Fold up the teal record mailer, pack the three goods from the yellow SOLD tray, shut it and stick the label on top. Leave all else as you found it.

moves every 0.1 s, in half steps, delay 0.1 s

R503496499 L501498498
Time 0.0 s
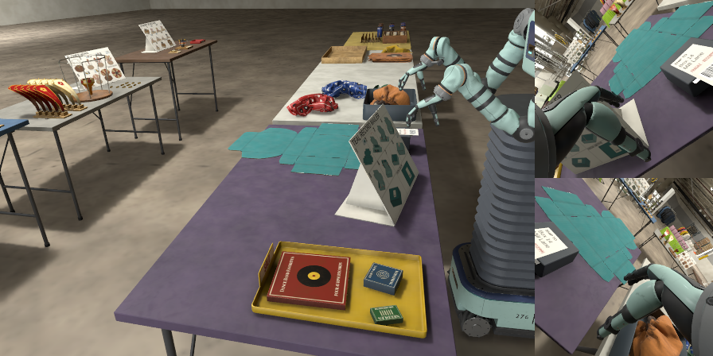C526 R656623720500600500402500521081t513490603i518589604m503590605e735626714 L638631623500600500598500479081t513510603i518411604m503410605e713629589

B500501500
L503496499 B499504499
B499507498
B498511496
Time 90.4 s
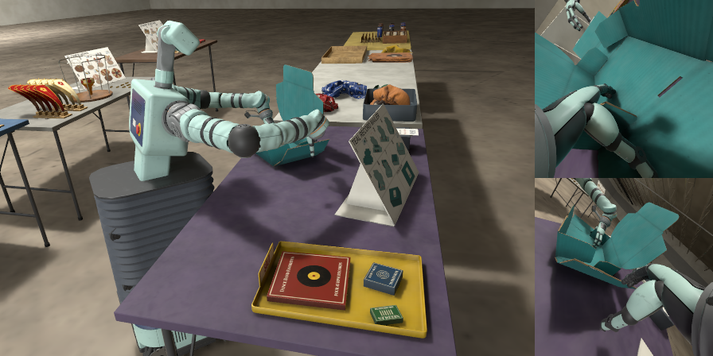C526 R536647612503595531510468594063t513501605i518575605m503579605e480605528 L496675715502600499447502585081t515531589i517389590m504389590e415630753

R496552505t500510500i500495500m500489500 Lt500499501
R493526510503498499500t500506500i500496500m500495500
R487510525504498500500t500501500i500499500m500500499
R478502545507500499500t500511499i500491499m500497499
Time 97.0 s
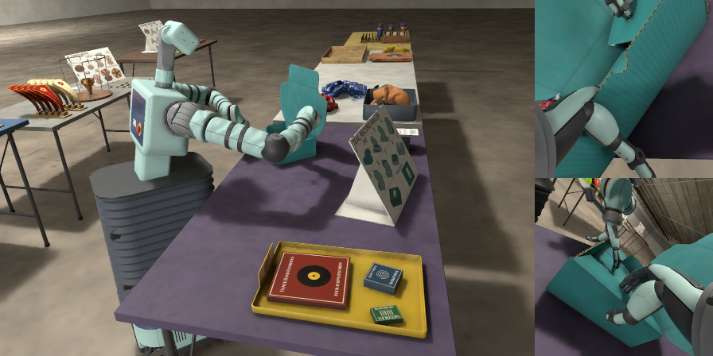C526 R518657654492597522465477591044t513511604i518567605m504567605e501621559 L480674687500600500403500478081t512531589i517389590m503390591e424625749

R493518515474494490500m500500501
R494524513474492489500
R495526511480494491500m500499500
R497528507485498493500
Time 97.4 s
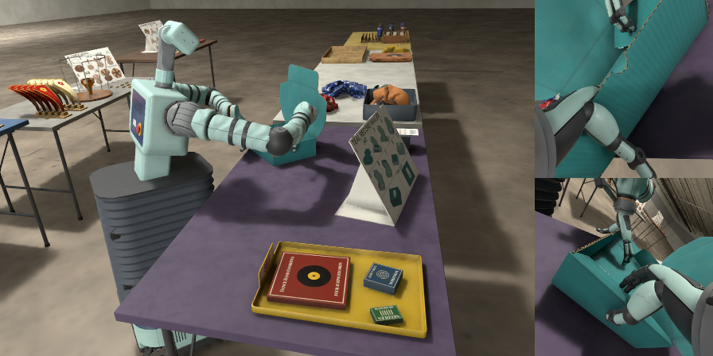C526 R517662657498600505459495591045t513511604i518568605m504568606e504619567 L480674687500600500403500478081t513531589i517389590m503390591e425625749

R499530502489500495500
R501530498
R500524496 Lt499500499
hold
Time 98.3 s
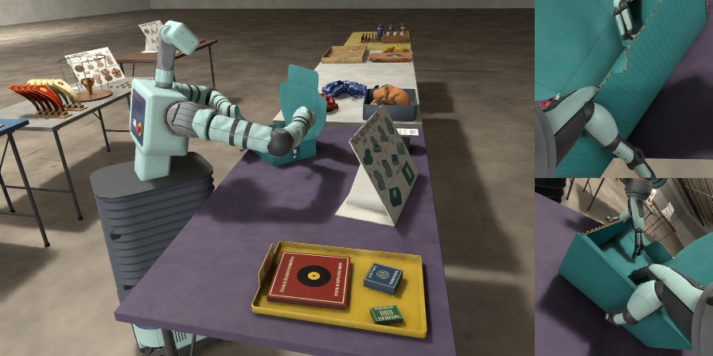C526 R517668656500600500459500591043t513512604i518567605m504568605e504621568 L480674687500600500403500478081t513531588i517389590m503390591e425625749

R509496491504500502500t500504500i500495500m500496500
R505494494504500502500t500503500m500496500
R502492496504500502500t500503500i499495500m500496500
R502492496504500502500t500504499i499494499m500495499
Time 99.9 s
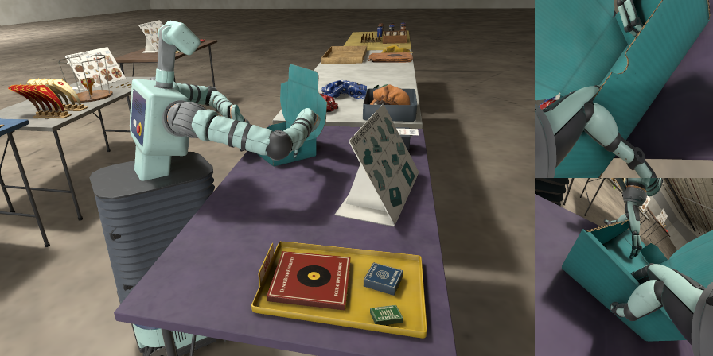C526 R519667654497600506458494591021t513525603i518558605m503559605e503622565 L480674687500600500403500478081t513531588i517389590m503390591e425625749

R498496499t502518494i499486496 L497502501
R497494497 L499504502
R498492495502500501500t502520493i499485496m501492498 L499506502
Rt502522492i500483495m501490497 Lt500500501
R501494498502500501500t502523491i500482494
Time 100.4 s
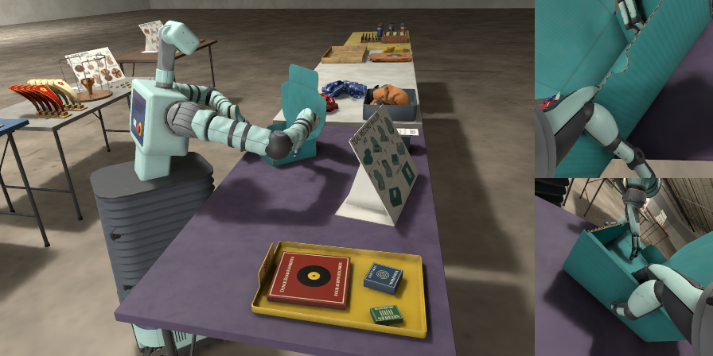C526 R519667653497600506458493591020t513526603i517558605m504559605e503622564 L481674687500600500403500478081t513531588i517389590m503390591e425625749

R501496498502500501500
Rt502524490i499481493m500489496
Lt499499500
Rt502525489i498481493m500489496 Lt500499500
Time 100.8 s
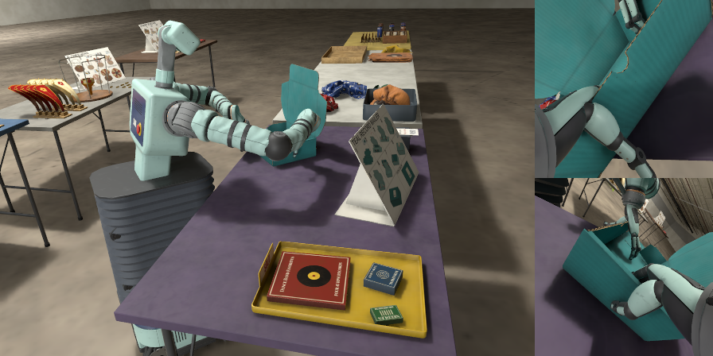C526 R519667653496600507459492591017t514527603i519556605m504557605e502622564 L481675687500600500403500478081t513531589i517389590m503390591e425625749

Rt502527488i498480493m500488496
Rt503527487i499480493 Lt501500500
Rt503528486i500480492m500489496
R497492503t504529485i499481492m500490496
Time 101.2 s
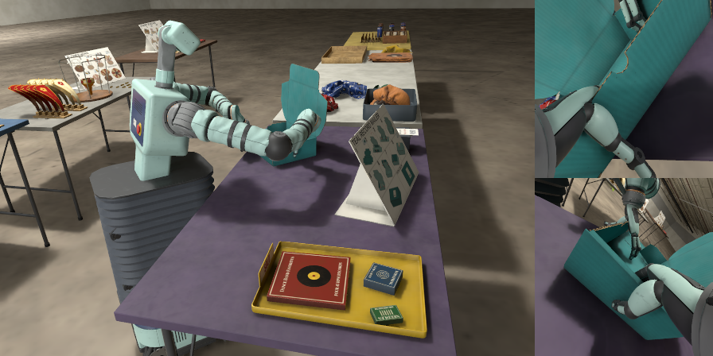C526 R519667653496600507459492591011t513529603i518552604m504553604e502622564 L481675687500600500403500478081t513531589i517389590m503390591e424625749

Rt504530484i498482492
R494492504502500501500t505529485i498484493m500493498
Rt505530483i498483492m500492497 Lt500500499
Ri496483492
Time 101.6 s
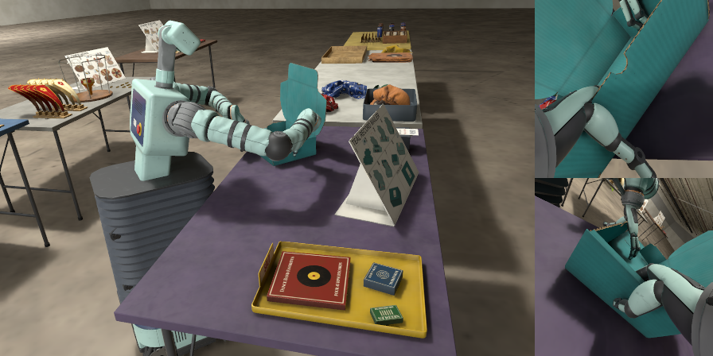C526 R519666653496600508459491591004t513532603i521547604m503549604e502622564 L481675687501600500402501478081t513531589i517389590m503390591e424626749

Rt504526486i496486493m501494497
R497496503t503519491i497490496m501497499
R497502503t503515494i499494498m500498500
R497508503502500501500t504513495i501495498m500499499 Lt501500501
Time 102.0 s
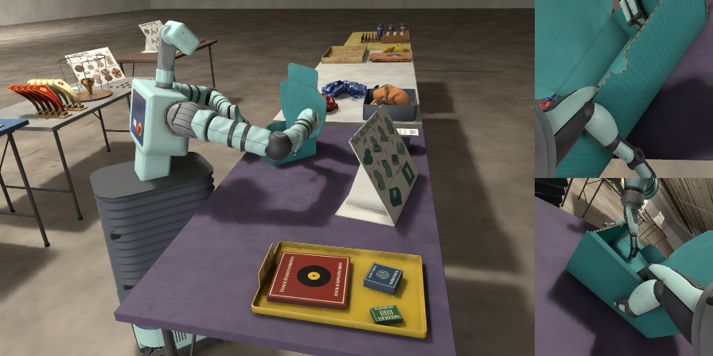C526 R519666653496600508459491591004t512532603i516548604m504549604e502622564 L481675687501600500402501478081t513531588i517389590m503390591e424626749

R495514502504500502500t504511496i501495498m500499499
R495518502504500502500t503509497i500497499m500499500 Lt500500501
R495524502504500502500t504512496i500495499m500498500 Lt499500500
R497524503t504519492i499491497m500496499
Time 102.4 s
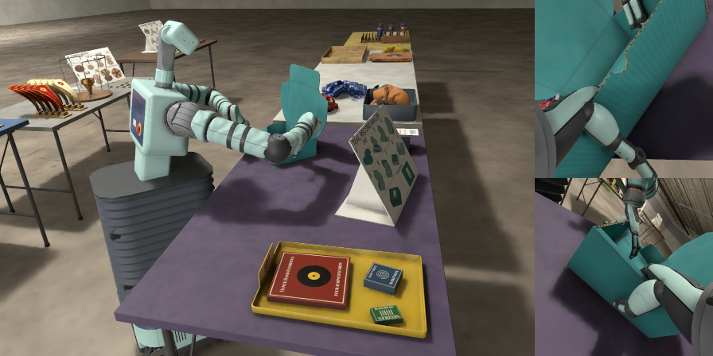C526 R519670653495599511459488590005t513531603i518549604m503550605e501625563 L481675687500600500403500478081t514531589i517389590m503390591e424625749

R497522501502500501500t504520491i499490496 Lt499500500
R497526501502500501500t502518493i499490496m500495498
R497526501t502517493
R497526501t502516493i500491496m500496498 L499506502500500500500
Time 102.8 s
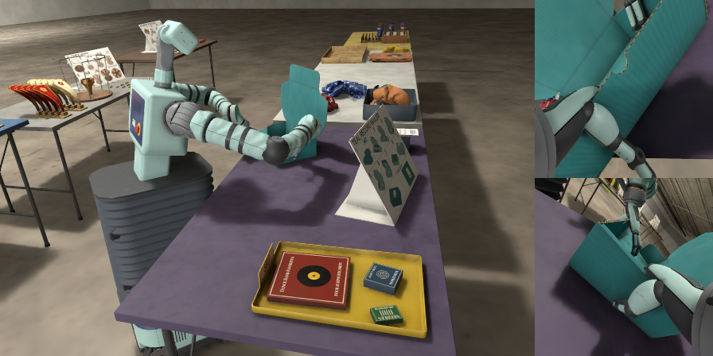C526 R519670653495599512459487590004t513531603i517547604m503549604e501626563 L480675687500600500403500478081t513531589i517389590m503390591e424625749

Rt502515494i500492497
Rt502514495i500493498m501497499
Rt502515494i500493497
R498524499501498503500t501512496i500494498m500498499 L500504500
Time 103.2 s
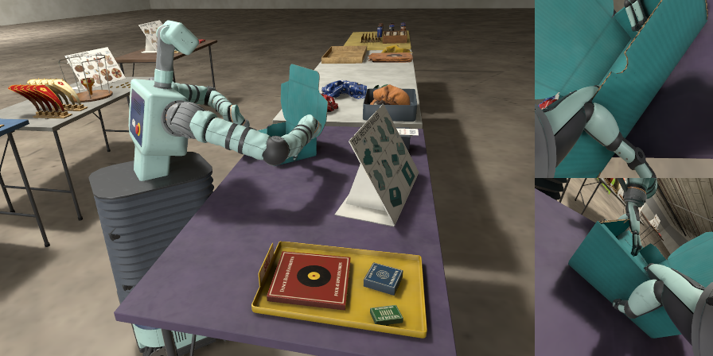C526 R519670653495599512459487590005t513531603i517547604m504548604e501626563 L480675687500600500403500478081t513531589i517389590m503390591e424626749

Rt500503499i500498499m499499499
Rt500499500i500501500m499501500
R498524499500500500500t500499500i500502500m500502500 Lt500499500
Rt500499499i500503500m500503500
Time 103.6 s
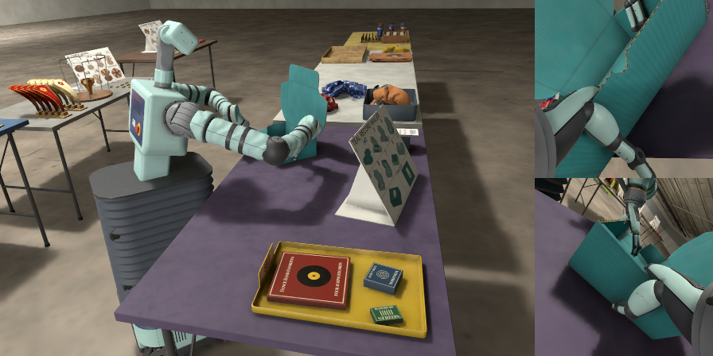C526 R519671654495599513459486590009t512527604i517548604m503549604e501627564 L480675687500600500403500478081t513531589i517389590m503390591e424626749

Rt500499499i500503500m500503500
Rt501496500i500507501m500507501
Rt501488501i500513501m500513501
Rt501480501i500518501m500517501
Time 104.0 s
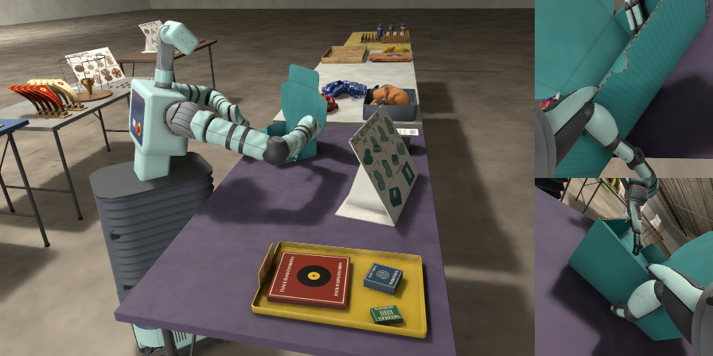C526 R519671654495599512459487590018t513523603i517554604m503555604e501627564 L480675688500600500403500478081t513531589i517389590m503390591e425625749

Rt500481501i500517501m500517501
Rt500481500i501512500
Rt500481500
Rt500480499 Lt500501500
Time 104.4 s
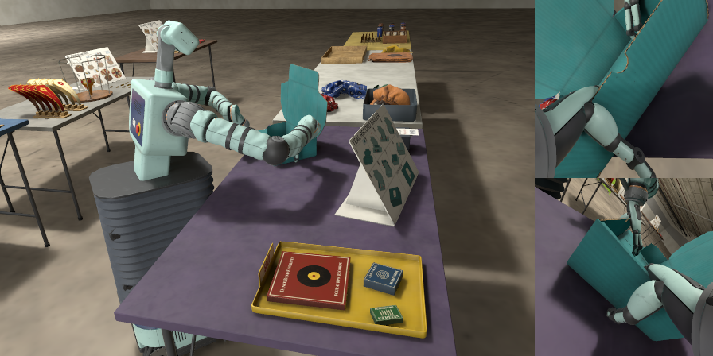C526 R519671654495599512459487590048t513513604i518574605m503574606e501627564 L480675688500600500403500478081t513531589i517389590m503390591e425625749

Rt499480499
Rt499479498
Rt499480498
Rt499481498
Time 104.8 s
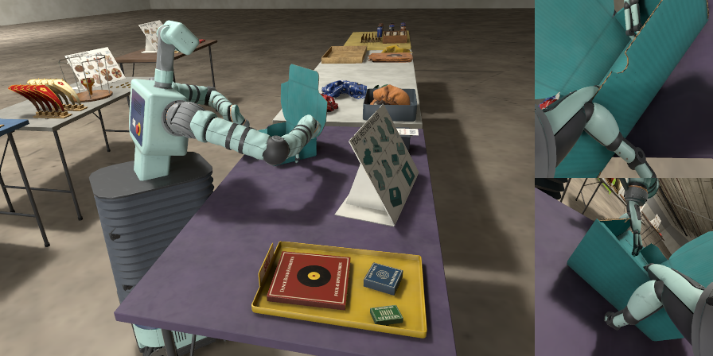C526 R519671654495599512459487590056t513506604i518574605m503574606e501626564 L480675688500600500403500478081t513531589i517389590m503390591e425625749

Rt499483498
R503516493
R503506493
R502492496t499488498 Lt500499500
R498470499502500501500t500496499
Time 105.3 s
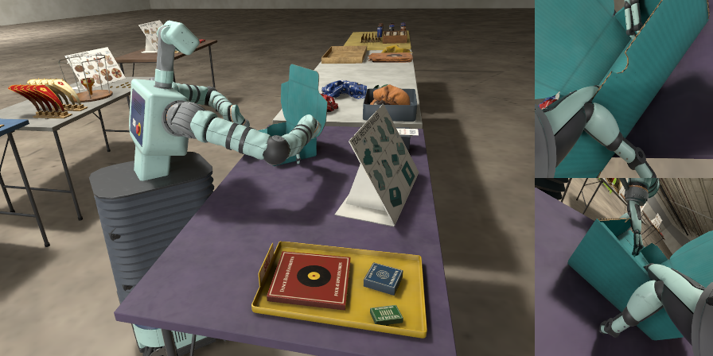C526 R519670653495599511459488590071t512491603i518574605m503574606e501626564 L481675687500600500403500478081t513531589i517389590m503390591e425625749

R497450503496500498500t500509501
R491434509491502496500t501513502 L494498499
R492426514489506495500 L490490498
R491426516488512497500t500506501 L488478497
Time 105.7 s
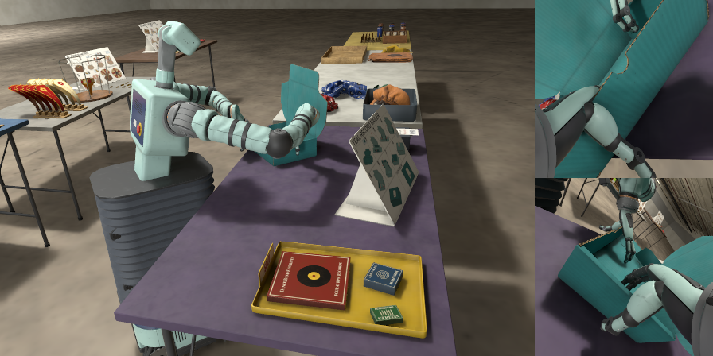C526 R518659655497600507460493591061t513500604i518574605m503574606e503620564 L480674687500600500403500478081t513531589i517389590m503390591e424625749

R487436520488516497500 L487462494500502500500
R482462531493520497500 L489444495t500501500
R478488545498522499500t500501500 L493430497500500500500
R477504557500522500500 L496418498
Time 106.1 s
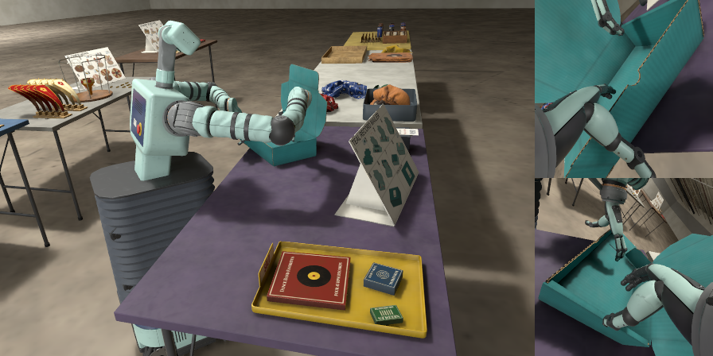C526 R515649662500600500475500597058t513504605i518574605m503574606e506610569 L478662686500600500402500478081t513531589i517389590m503390591e426618750

R476512559500522500500 L496420500
R481514542 L493446501500502500500
R486518522501504498500 L489476504500506500500
R490524513 L482490512499512502500
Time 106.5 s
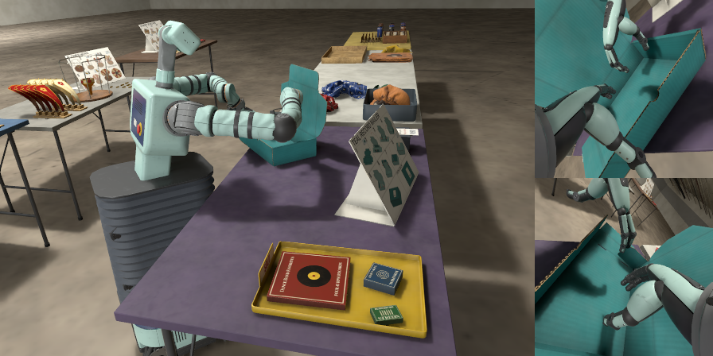C526 R512652671500600499484501599057t513505605i518574605m503574606e507611576 L477651687501600500402501480081t513532589i517389590m503390591e427609751

R493528510 L476494520499518502500
R494530508 L470496528499526502500
R495532506 L463498534499530502500
R496530505 L461496537497534501500
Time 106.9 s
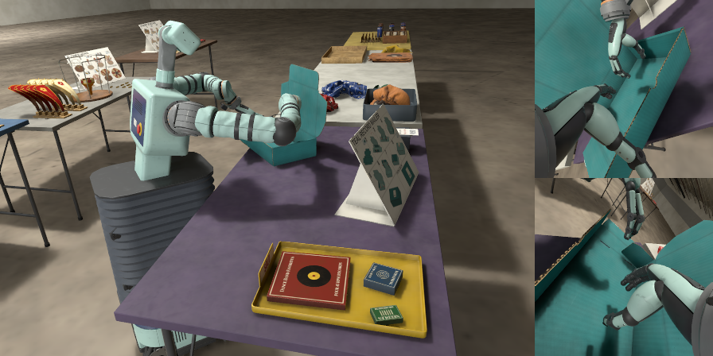C526 R511659673500600500485500599057t513505605i518574605m503574606e507616578 L471650693499600499400499499081t513532589i517389590m503390591e414610760

R495528502 L461496537497536501500
R495524502 L461498537499536502500
R497522501 L464498536499536502500
R498518499 L466498537499536502500
